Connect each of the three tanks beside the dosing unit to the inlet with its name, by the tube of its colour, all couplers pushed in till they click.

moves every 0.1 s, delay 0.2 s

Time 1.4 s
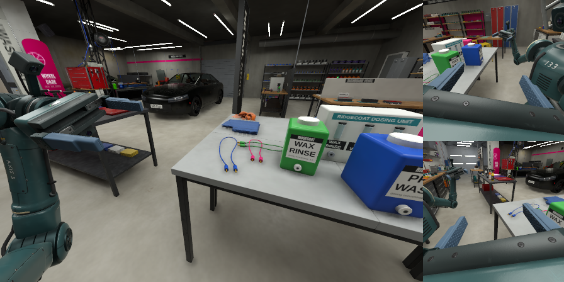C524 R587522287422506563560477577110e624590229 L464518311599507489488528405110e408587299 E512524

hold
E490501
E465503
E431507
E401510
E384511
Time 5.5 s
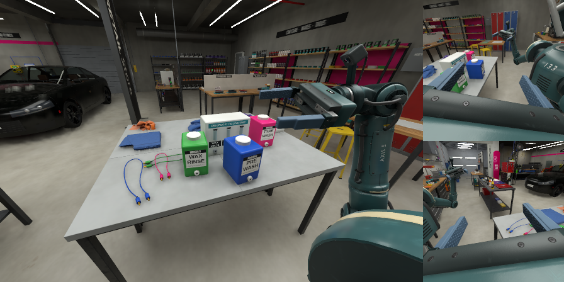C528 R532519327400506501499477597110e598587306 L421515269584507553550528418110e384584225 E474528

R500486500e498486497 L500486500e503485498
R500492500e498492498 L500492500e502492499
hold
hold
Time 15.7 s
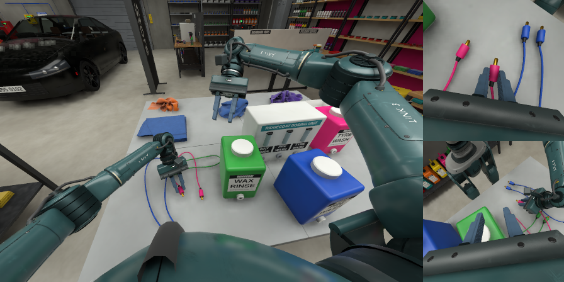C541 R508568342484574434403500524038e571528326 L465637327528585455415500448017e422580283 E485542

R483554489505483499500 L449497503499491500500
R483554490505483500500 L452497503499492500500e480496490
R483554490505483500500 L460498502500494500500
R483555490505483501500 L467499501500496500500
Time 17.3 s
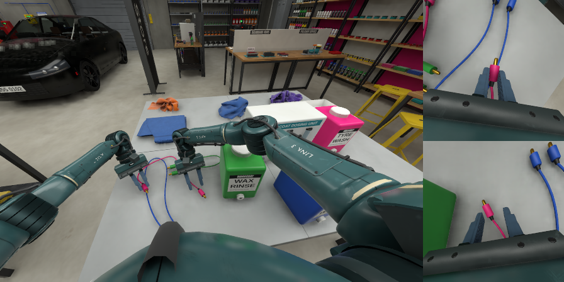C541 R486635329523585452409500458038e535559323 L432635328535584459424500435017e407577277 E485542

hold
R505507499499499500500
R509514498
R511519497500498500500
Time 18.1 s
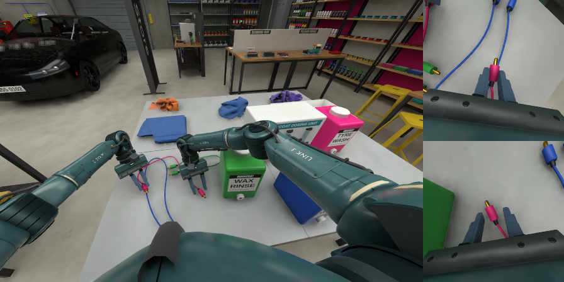C541 R490644327524584452410500455038e536563322 L432635328535584459424500435017e407577277 E485542

R500502500
hold
R500500500500500500462
hold
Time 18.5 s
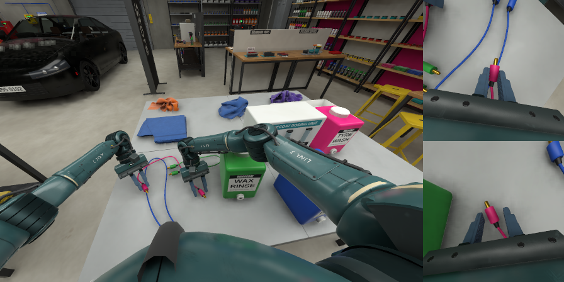C541 R490645327524584452411500455038e536564322 L432635328535584459424500435017e407577277 E485542

hold
hold
hold
hold
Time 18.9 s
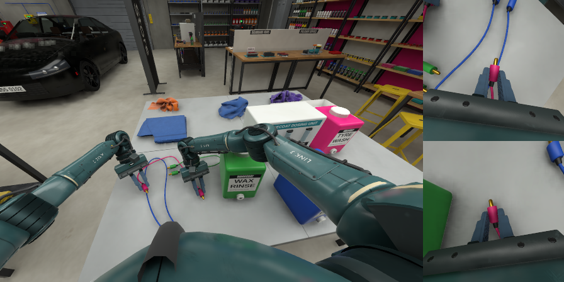C541 R490645327524584452411500455017e536564322 L432635328535584459424500435017e407577277 E485542

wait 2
R500499501501502500500 L501500500500502500500
R500497502501504500500 L503499500501504500500
R499495502501508501500 L505499500501508501500
R499493502501511501500 L506499499502512501500
R499491503502514501500 L507498499502514501500
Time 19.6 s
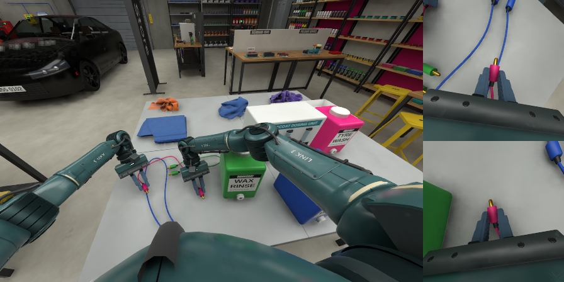C541 R490644328522585452409500459017e538563322 L433635328533585458422500438017e408577278 E485542

R499489504503516501500 L508497500503515501500
R500487505503516501500 L509497500503516502500
R500485505503515501500e519486506 L509497500503516502500e503493507
R500484505503514501500 L508497501503514501500e502492506
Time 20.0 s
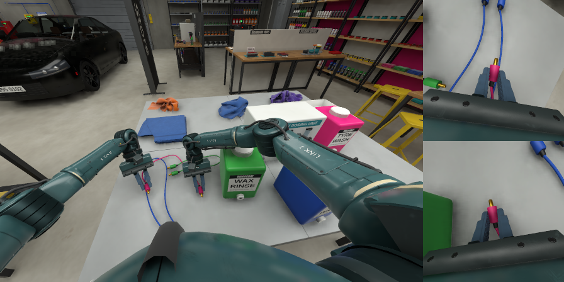C541 R489640329511587452402500478017e546560325 L436634328523587456411500455017e410576280 E485542

R500483505503512500500 L507495502504512501500e499491505
R500480505504510500500 L506489502504510501500e496488503
R501475505504507500500 L505482502504508501500e493486503
R501469505505506500500 L505473502505507501500e490481503
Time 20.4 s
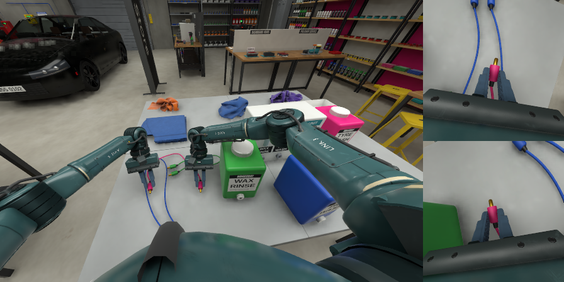C541 R490633331501589455400500497017e553553327 L440632328512589456404500474017e410571282 E485542

R501464505505506500500 L505465502505507501500e487474502
R502460506505505500500 L504460502505505501500e487467504
R503459505504504499500 L505459502504503500500e489465504
R503457505504504499500 L506457502504501500500e491467503
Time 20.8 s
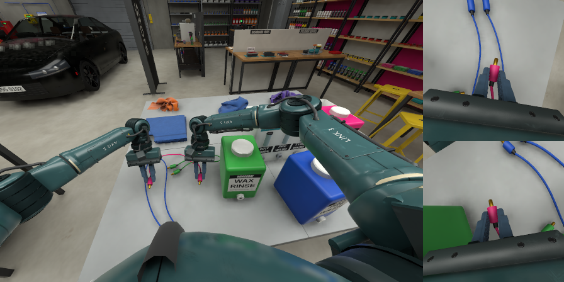C541 R490620333497592462400499507017e559544328 L442620329506592462401500484017e405561283 E485542

R504457505504504499500 L506457502504500500500e493467502
R506456505505504499500 L507456502505499501500e494469500
R507454505505504499500 L508454503505499501500e497466501
R508457503503504500500 L509456502503499501500
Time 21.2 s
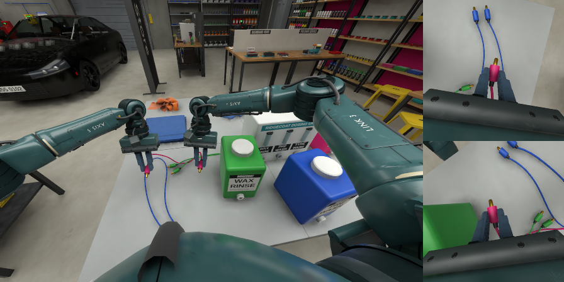C541 R492602336496595468401500512017e564532327 L444602330505594468401500485017e402547284 E485542

R510459503502504500500 L509458502502499500500e503464501
R513461503502505500500 L513461503502498500500e507468503
R517463503501506499500 L516463503502496500500e510471504
R521465503501507499500 L520465503501494500500e513473504
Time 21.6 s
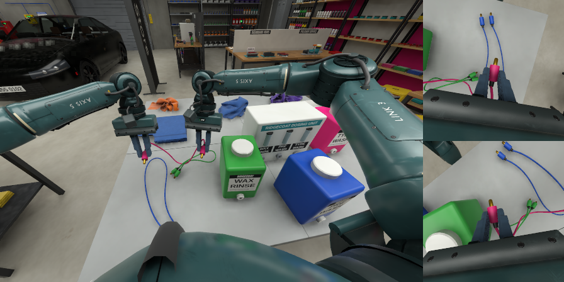C541 R496584337495596473402500518017e570523325 L448584331505596472401500484017e403533285 E485542

R523467504501507500500 L522466504501492500500e516474505
R524469504500507500500 L523469504501492500500
R522472504500507500500 L522473503500492500500
R517480503500505500500 L517480502500494500500
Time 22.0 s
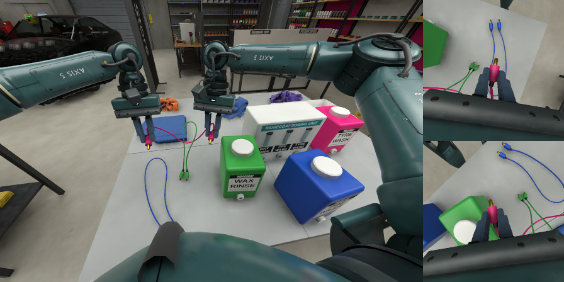C541 R504570339492597475404500528017e579517321 L456570332507596475403500475017e409523287 E485542

R512487502500504499500 L511486502500496500500
R506494501500502499500 L505494501
L501499500500499500500
L500500500
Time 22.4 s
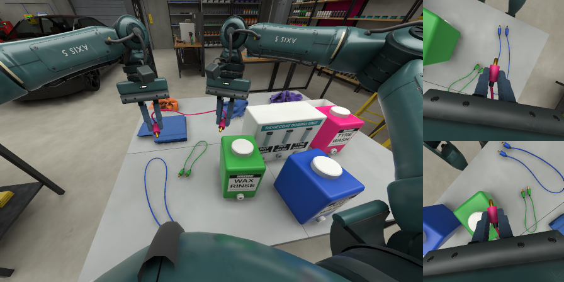C541 R511562340491597476406500535017e583515319 L463562333509596475406500467017e413520288 E485542

hold
hold
hold
hold
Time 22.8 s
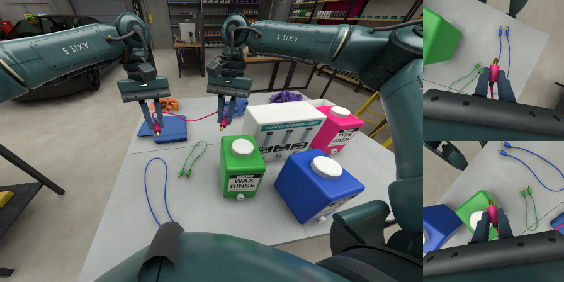C541 R511562340491597476406500535017e583515319 L463562333509596475406500467017e413520288 E485542

R498500500499502501500 L500500500499498500500
R496499500497505502500 L499499500497495499500e501495499
R494497500494509503500 L499498501495490498500
R491496500492512504500 L499496501494486497500e500496499
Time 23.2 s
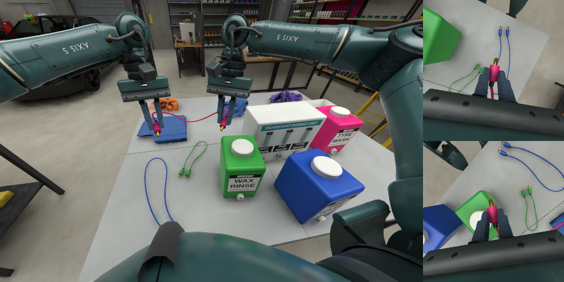C541 R510562340490596475407500537017e583515319 L463562333510596475406500465017e413520288 E485542

R488495501491515506500 L499495501492483496500e498500499
R486494502490518507500 L499494501491479494500e495504500
R485493502489521509500 L499494502490476492500e490506497
R484494502489523510500 L499494503491474491500
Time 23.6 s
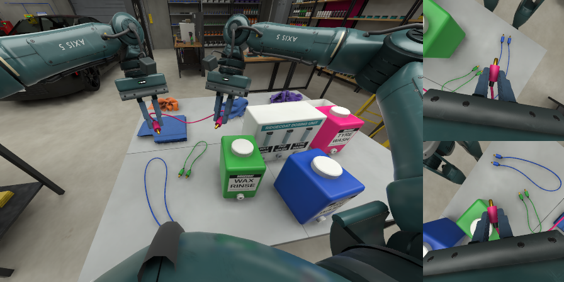C541 R506560340478592467415499553017e583517320 L462560334520593468416500446017e412520288 E485542

R484493503490524510500 L499494504492473491500
R484494504491525510500e515504494 L500494504493473491500
R486494505493525510500 L499494504494472491500
R488494504495524510500 L499495505496473492500
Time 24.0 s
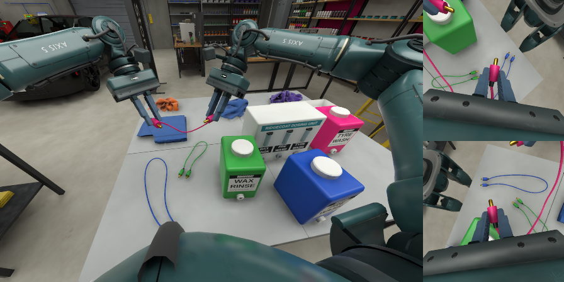C541 R499557342452580465442500581017e588520319 L462557335547583470446500416017e405523285 E485542

R491495504497523508500 L498496504498475494500
R494498504498522505500 L498498504499476496500
R498499504499521502500 L498499503500476498500
R500499503500522500500 L498499503500477499500
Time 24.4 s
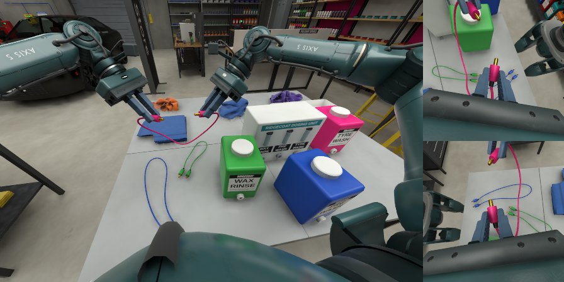C541 R495555343435573479469500595017e596521315 L462556337561578485476500403017e395524277 E485542

R502499503500523499500 L497499502501476500500
R504500502500524499500e511483486 L497500501500475500500
R505501502500525498500 L496500500500473500500
R506500501500526498500 L496499499500473500500
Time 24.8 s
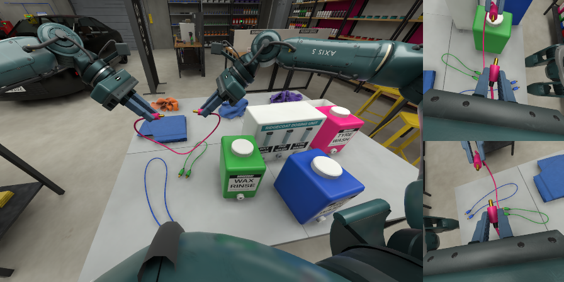C541 R495555345431573500500500600017e601517310 L461555338564577507511500401017e388523269 E485542

R507500501499526498500 L496500499500473500500
R508500501499525498500 L496500499500474500500
R508501501499523498500 L496500498500474500500
R507500500499521498500e493478491 L495499497500475500500
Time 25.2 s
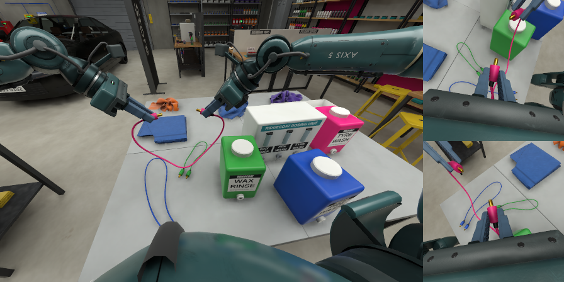C541 R498556345439575527540499592017e603508305 L459556337555577533552500414017e383519261 E485542

R506500500498519498500e492480493 L495500497500478500500
R505500499498516499500e492485495 L495500498500480501500
R505501500499511499500e496493498 L496500498500483500500
R504501500499507499500e498498500 L498499498500485500500
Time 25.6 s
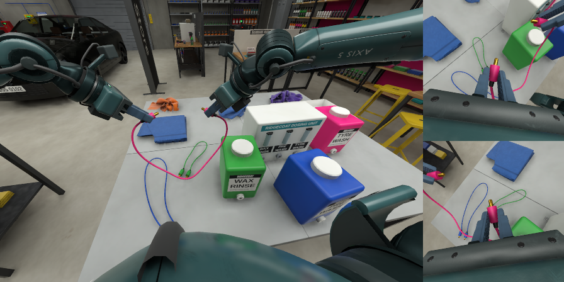C541 R501555345449576540561499579017e600501302 L457556336544577547574500432017e383512256 E485542

Re500501501 L498500498500489500500
R500500500500501500500 L499500499500494500500
L499500500500497500500
L500500500
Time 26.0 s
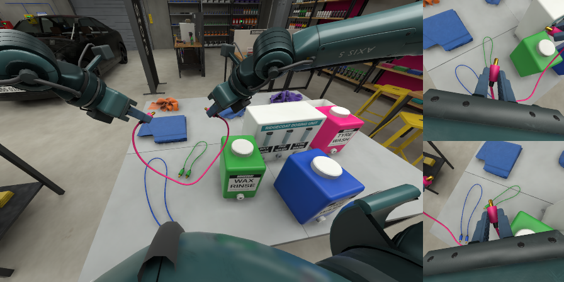C541 R502556345453577544568499573017e599500302 L456555335534577555585500447017e384508254 E485542

hold
hold
hold
B500499500
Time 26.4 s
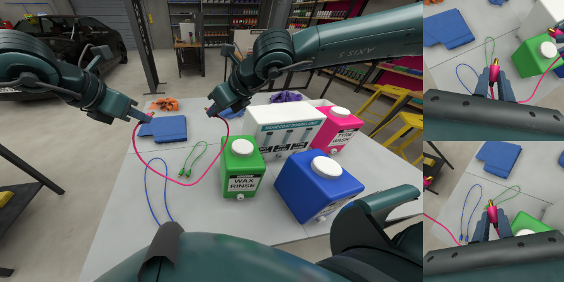C541 R502556345453577544568499573017e599500302 L456556335533577555586500449017e384508254 E485542

B499497499
B499494498
B500491497
B500488496
B500486495
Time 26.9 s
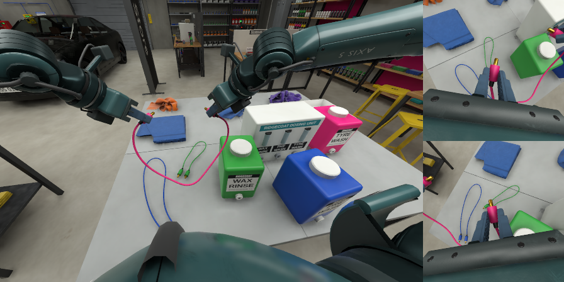C541 R502556345453577544568499573017e600500302 L456555335533576555586500449017e384508255 E485542

B499484494
B499482494
B499479493
B499477492
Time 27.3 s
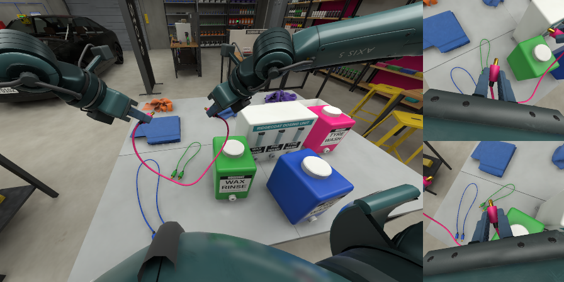C541 R502556345453577544568499573017e600500302 L456556335533577555586500449017e384508254 E485542

B499475491
B499473491
B499471490
B499469489
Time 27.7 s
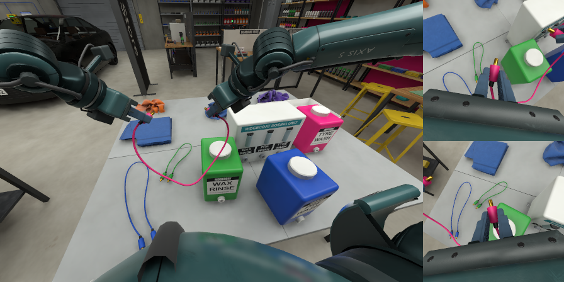C541 R502556345453577544568499573017e599500302 L456555335533577555586500449017e384508254 E485542

B499468489
B499466489
B498465488
B498463487
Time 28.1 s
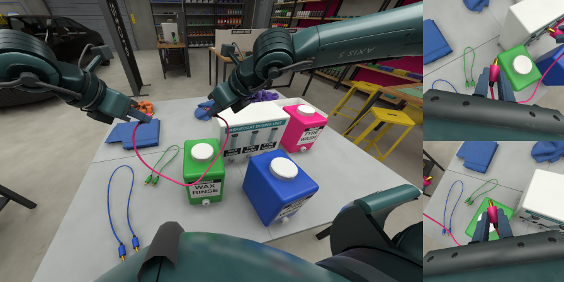C541 R502556345453577544568499573017e599500302 L456555335533577555586500449017e384508254 E485542

B498462487
B499461487
B499461486
B498460486
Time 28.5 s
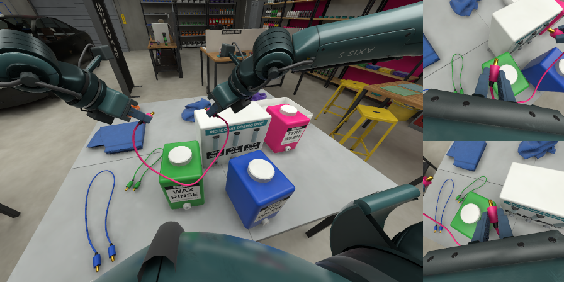C541 R502556345453577544568499573017e599500302 L456555335533577555586500449017e384508254 E485542

B498459486
B498458486
B498458485
B498458485
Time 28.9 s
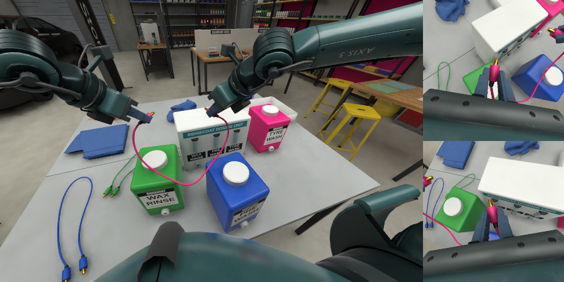C541 R502556345453577544568499573017e599500302 L456555335533577555586500449017e384508254 E485542

B498458486
B499459486
B498458486
B498459486
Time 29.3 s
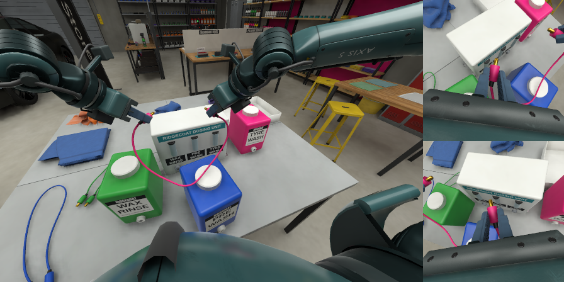C541 R502556345453577544568499573017e599500302 L456555335533577555586500449017e384508254 E485542

B498460486
B499461486
B499462487
B498463488
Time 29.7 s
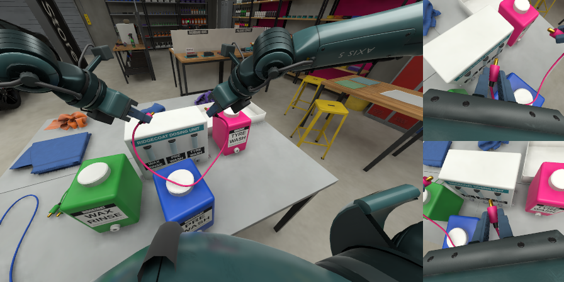C541 R502556345453577544568499573017e597500302 L456555335533577555586500449017e382508253 E485542

B498464488
B499466488
B499467488
B499469489
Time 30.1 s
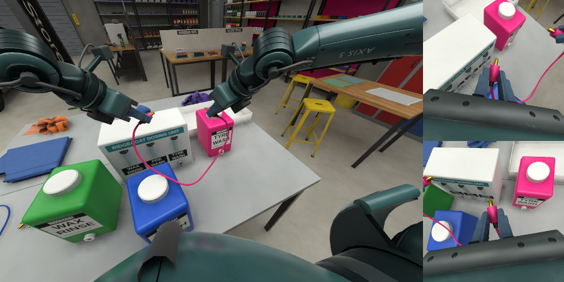C541 R502556345453577544568499573017e599500302 L456555335533577555586500449017e384508255 E485542

B499471490
B499473491
B499474491
B499476492
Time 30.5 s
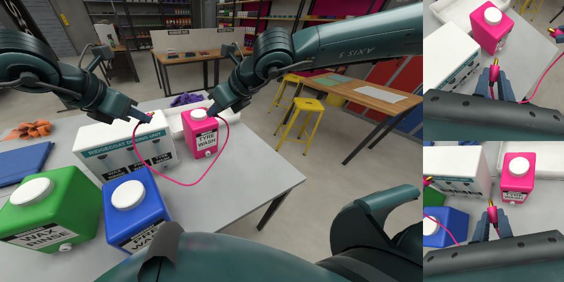C541 R502556345453577544568499573017e599500302 L456555335533577555586500449017e384508254 E485542

B499478493
B499481494
B499484494
B499486495
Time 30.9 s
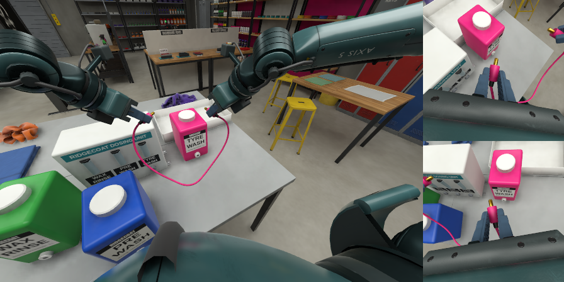C541 R502556345453577544568499573017e599500302 L456555335533577555586500449017e384508254 E485542

B500488496
B500491497
B500493497
hold
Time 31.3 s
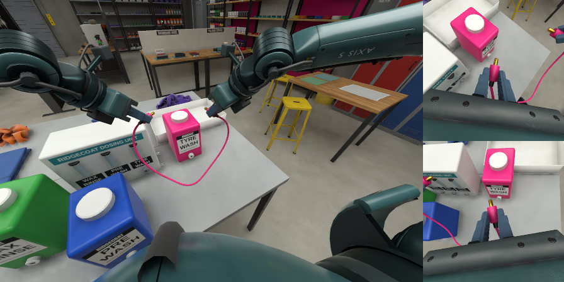C541 R502556345453577544568499573017e599500302 L456555335533577555586500449017e384508254 E485542

B500498499
hold
hold
hold
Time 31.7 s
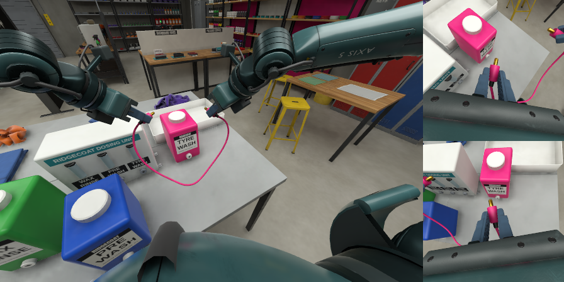C541 R502556345453577544568499573017e600500302 L456556335533577555586500449017e384508254 E485542

R500508501 L498508500
R500518503 L496518501500498501500
R500531505e498519514 L491532504501492504500
R500542507499501499500 L488543505502486507500
R501551508499502499500e495529521 L485551505502481510500
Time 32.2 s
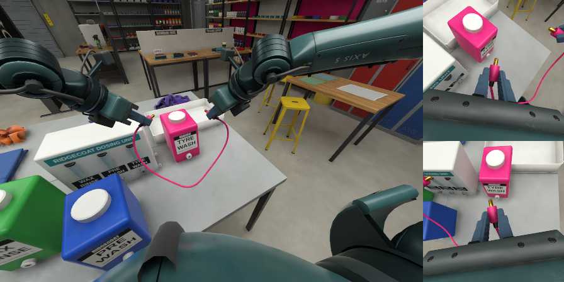C541 R502560346453577544568499573017e599503305 L455560336531577556587501451017e384510256 E485542

R501554509499502500500e495533520 L483554505502477511500
R501556509499502500500e494533519 L482555505501475512500
R501556510499502499500e490530518 L482554504501475512500
R501554509500502499500e490530516 L482553503500475512500
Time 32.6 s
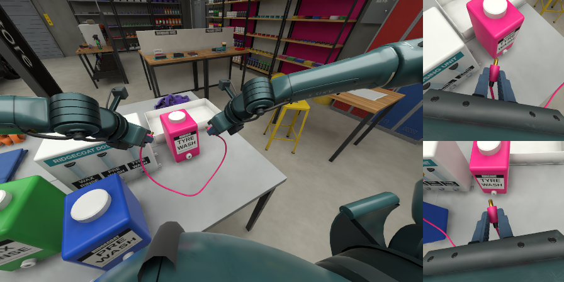C541 R502582350455578544570500572017e597516313 L449582338502578562596515477017e390513268 E485542

R501552508e493538513 L482555502498474512500
R501543507500501500500e496535509 L483555501496474512500
R501534506 L484555500495475511500
R500522504500501500500 L484553499495476510500
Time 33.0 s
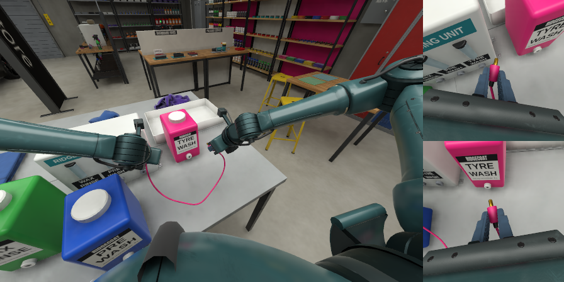C541 R502606353457579544571500570017e593530318 L440608339462577552592535516017e404525285 E485542

R500514502 L485551498495478509500
R500506501 L489543499496484506500e518543509
L492534500497491504500e510537503
L494523500498496502500
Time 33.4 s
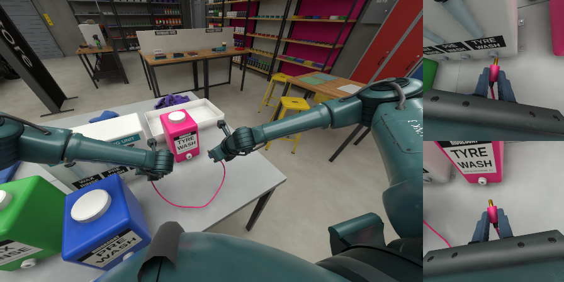C541 R502613355457579544572500569017e592536319 L434627338440573533579547538017e416543292 E485542

L497514500
L499506500
hold
hold
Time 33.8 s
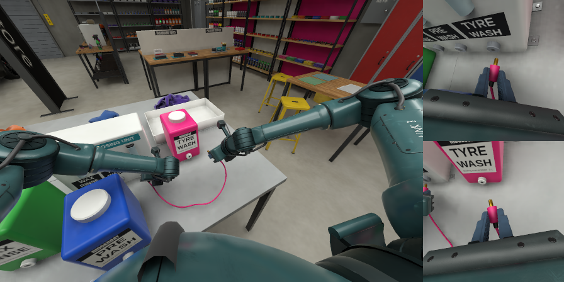C541 R502613355457579544572500569017e592535320 L432636338437572528576550541017e418549293 E485542

hold
L500500500500499500500
hold
hold
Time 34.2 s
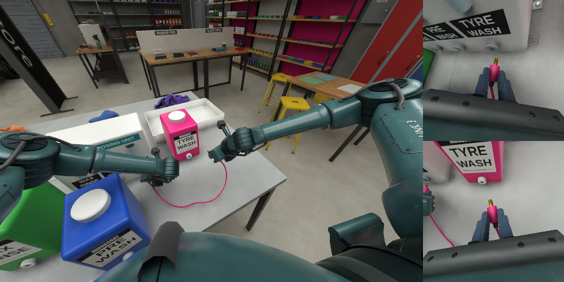C541 R502613355457579544572500569017e592535320 L432636338437572528576550542017e418549293 E485542

hold
hold
hold
hold
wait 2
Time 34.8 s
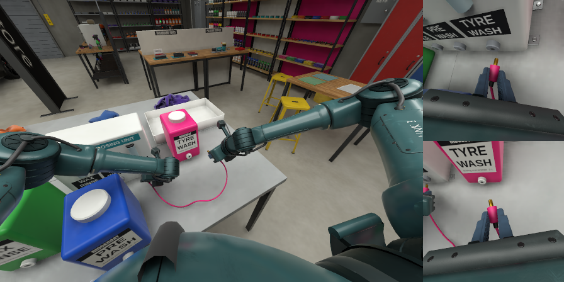C541 R502613355457579544572500569017e592535320 L432636338437572527576550542017e418549293 E485542

hold
hold
hold
hold
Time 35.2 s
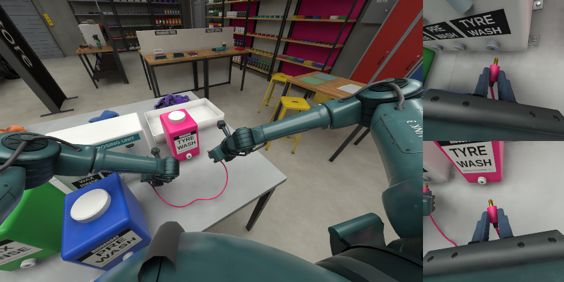C541 R502613355457579544572500569017e592535320 L432636338437572527576550542017e418549293 E485542

hold
L499500501
L493501502501499500500
L488502503501498500500
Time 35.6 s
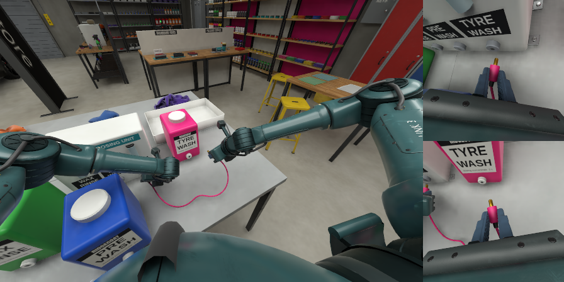C541 R502613355457579544572500569017e592535320 L432636338437572527576550542017e418549293 E485542

L487503503501498500500
L491502504
L494501506
L495500507
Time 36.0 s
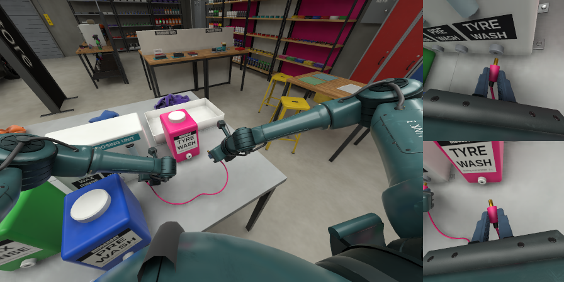C541 R502613355457579544572500569017e592535320 L428637340436572527575550544017e416550292 E485542

L496500506
L497500505
L498500504
hold
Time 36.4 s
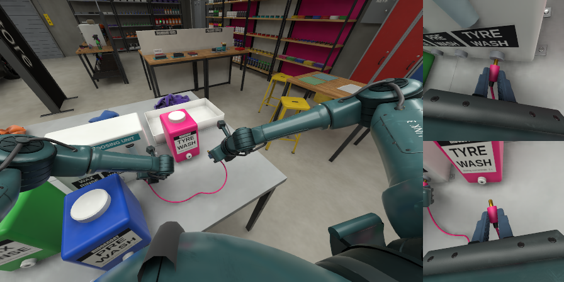C541 R502613355457579544572500569017e592535320 L426637342436572527575550544017e416550292 E485542

hold
L497500506
L494500510
L493500513
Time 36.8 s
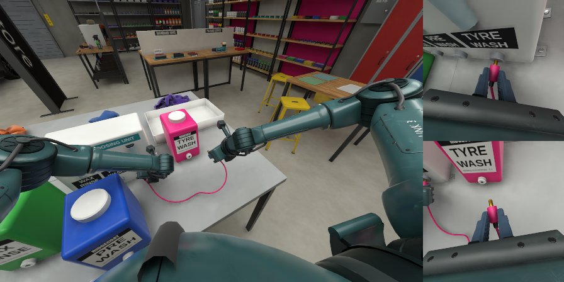C541 R502613355457579544572500569017e592535320 L426637343436572526575550544017e416550292 E485542

L492500514
L491500516
L490500518
L491500516
